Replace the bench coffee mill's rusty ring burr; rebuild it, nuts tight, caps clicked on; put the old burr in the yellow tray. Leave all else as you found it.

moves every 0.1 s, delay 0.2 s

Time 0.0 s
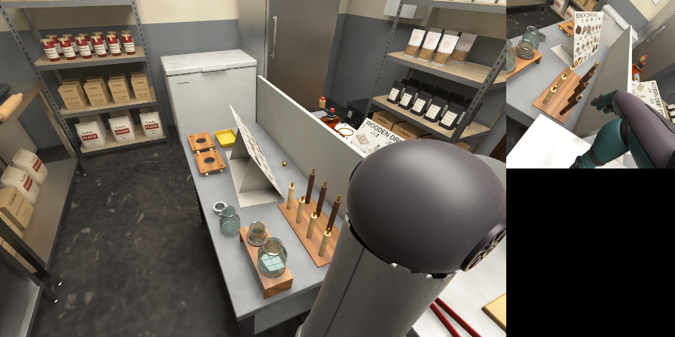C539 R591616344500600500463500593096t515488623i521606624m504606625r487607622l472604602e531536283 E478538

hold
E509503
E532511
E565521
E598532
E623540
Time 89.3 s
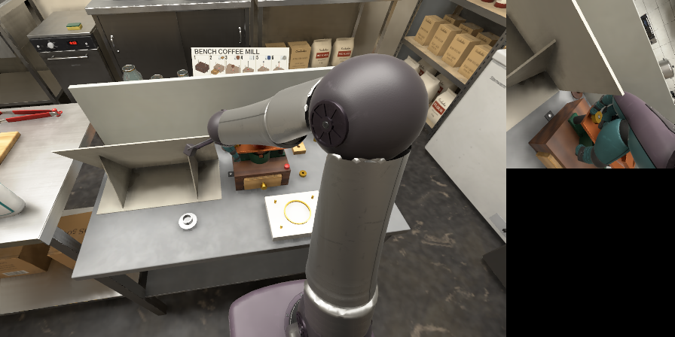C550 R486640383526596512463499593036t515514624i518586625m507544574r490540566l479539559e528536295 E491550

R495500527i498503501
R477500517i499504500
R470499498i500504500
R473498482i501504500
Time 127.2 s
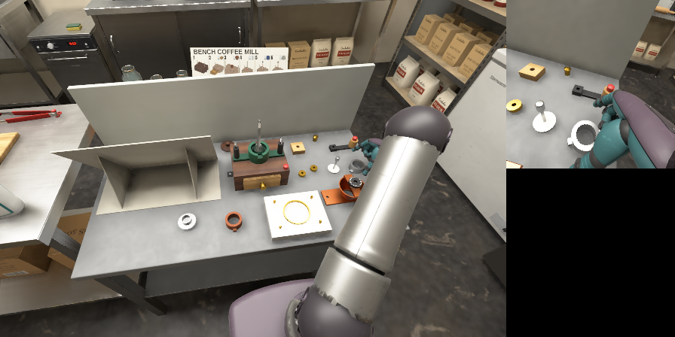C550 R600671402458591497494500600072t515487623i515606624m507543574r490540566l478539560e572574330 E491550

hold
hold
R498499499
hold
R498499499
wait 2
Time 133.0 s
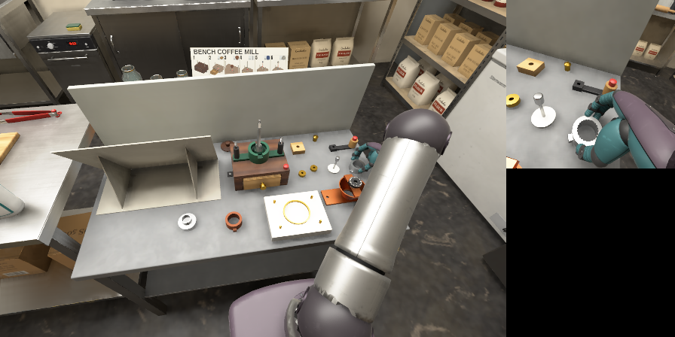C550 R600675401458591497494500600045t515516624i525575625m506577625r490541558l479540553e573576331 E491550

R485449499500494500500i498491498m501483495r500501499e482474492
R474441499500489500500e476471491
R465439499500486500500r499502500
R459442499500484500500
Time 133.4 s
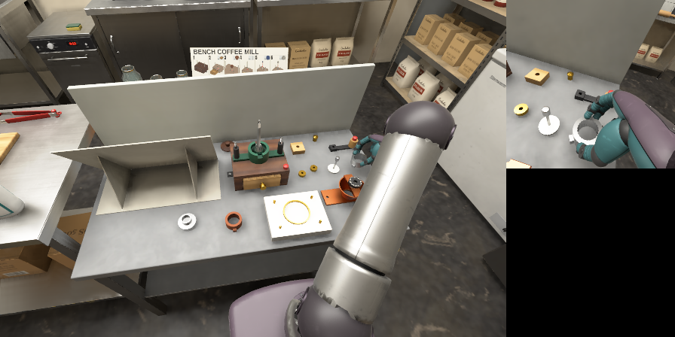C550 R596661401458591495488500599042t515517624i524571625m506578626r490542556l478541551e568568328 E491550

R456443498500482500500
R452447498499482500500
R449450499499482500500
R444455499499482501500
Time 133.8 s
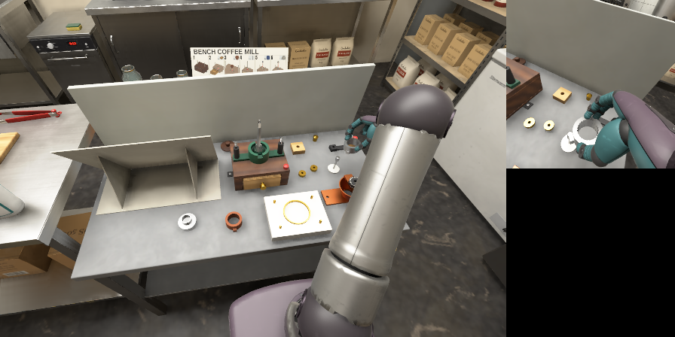C550 R582642401460591487469500595042t515517624i524571625m506578626r490543556l478541551e560559324 E491550

R441461499500482501500
R438465498500482501500e474487494
R436469498500482500500
R434471498500482500500
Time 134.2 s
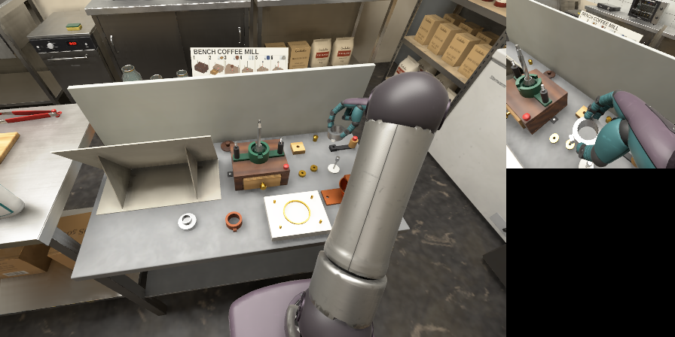C550 R565630400463591479452500588042t515517624i524571625m506578626r490543556l478541551e554554321 E491550

R435472498500482500500
R435472498500482501500
R435472498500482500500
R434472498500482500500
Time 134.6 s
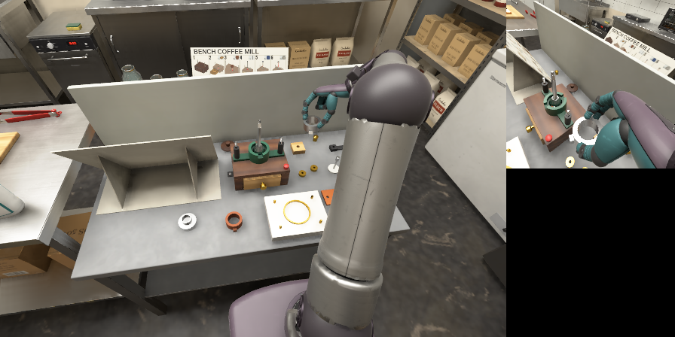C550 R541619400469591471432501574042t515517624i524571625m506578626r490543556l478541551e543549319 E491550

R434471498500482500500
R434474497500483501500e478503506
R435480497499483501500e477506509
R445495497499485501500
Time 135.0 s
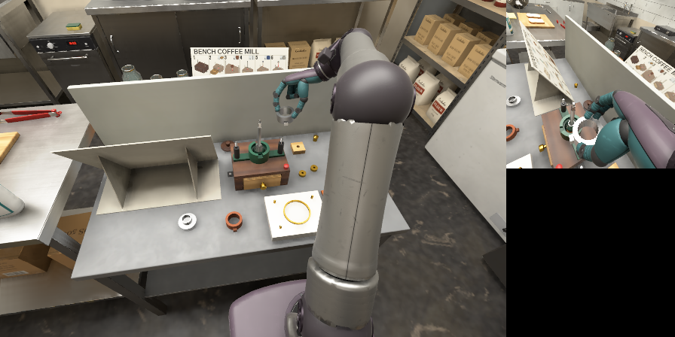C550 R518610399476591465418501558042t515517624i524571625m506578626r490543556l478541551e537549319 E491550

R464516498500490500500
R483534499
R495541499
R499542499
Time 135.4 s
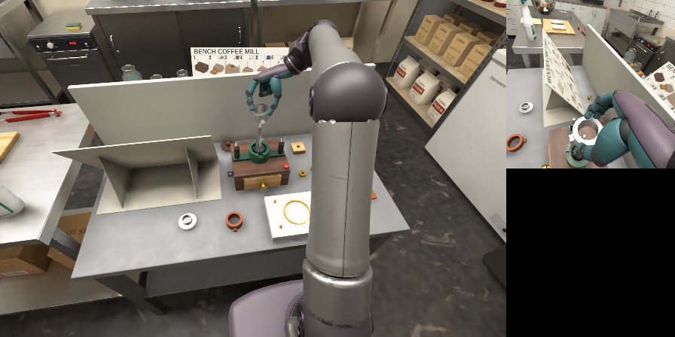C550 R504613398481590461411501546042t515517624i524571625m506578626r490543556l478541551e532551322 E491550

R500542499
R501542499
R501541499
R501539499
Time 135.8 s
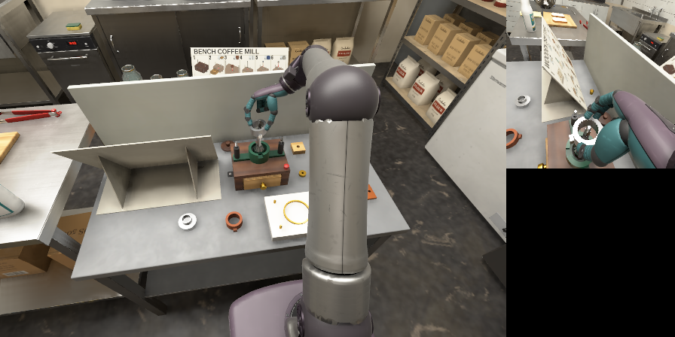C550 R503628398481590462411501546042t515517624i524571625m506578626r490543556l478541551e532554325 E491550

R501535499
R501526499
R501514499
R501505499
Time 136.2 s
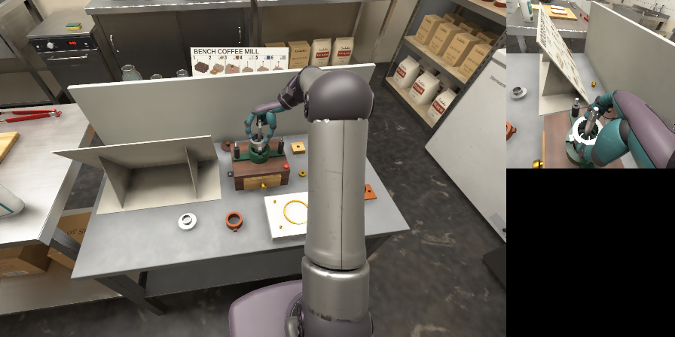C550 R504639398481590462411501546042t515517624i524571625m506578626r490543556l478541551e532557328 E491550

hold
hold
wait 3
R501499499
R502499499
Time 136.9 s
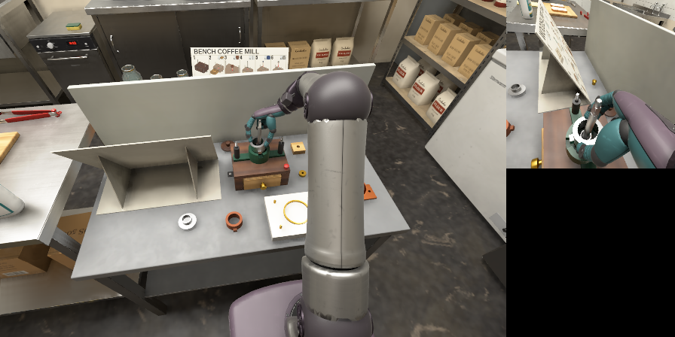C550 R504642398481590462411501546042t515517624i524571625m506578626r490543556l478541551e532558329 E491550

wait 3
Rm500482494
hold
R500498499499500501500
R501499499498499503500
R502499500497499504500e501507507
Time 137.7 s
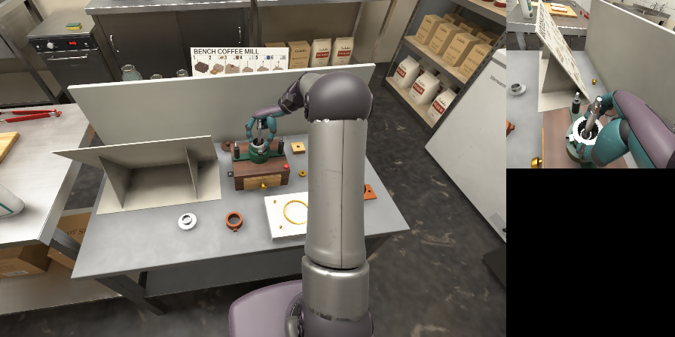C550 R504642398481590462411501546042t515517624i524571625m506578626r490543556l478541551e532558329 E491550

R502499500497499505500
R502499499497500505500
R501500499497500505500
R502499499497499505500
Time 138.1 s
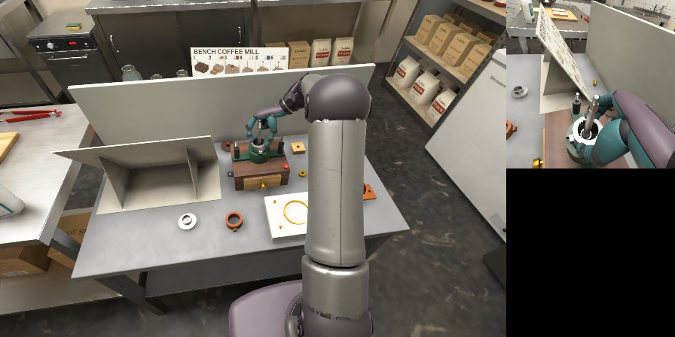C550 R504642398477588459411498545042t515517624i524571625m506578626r490543556l478541551e533560331 E491550

R502500499496499505500
R502500499496499504500
R502499499496500504500
R502499500498500504500
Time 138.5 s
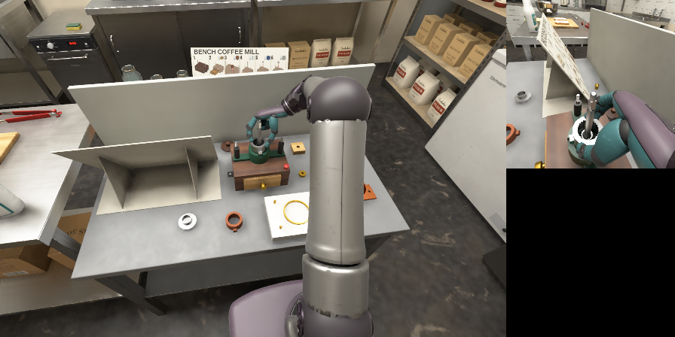C550 R504643398473585455411495545042t515517624i524571625m506578626r490543556l478541551e535563333 E491550

hold
R501499499
hold
hold
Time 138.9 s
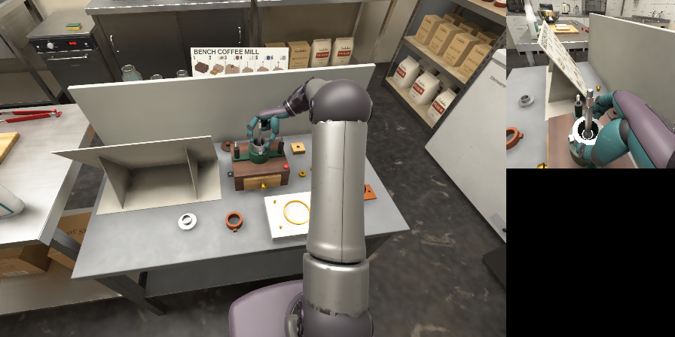C550 R505643398469583453411493545042t515517624i524571625m506578626r490543556l478541551e536565334 E491550

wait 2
R500501500500499499500
R500504499
R500505499499499499500
R500505499
